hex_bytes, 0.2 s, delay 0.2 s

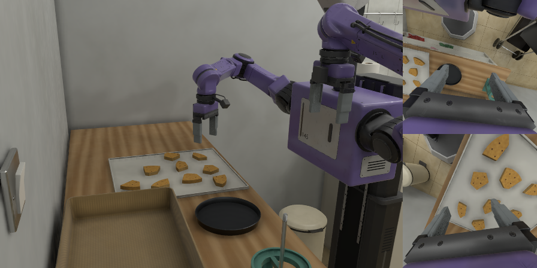R 19 445 1318, 0 100 -1, -54 -1 -84, 94. L 311 248 916, 0 100 0, 34 0 -94, 94. Base. Camera 566, 0 32 95, 100 -1 0

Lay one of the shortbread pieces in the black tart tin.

7507AA8D080A7FC8F4000800800800800800800000800800800
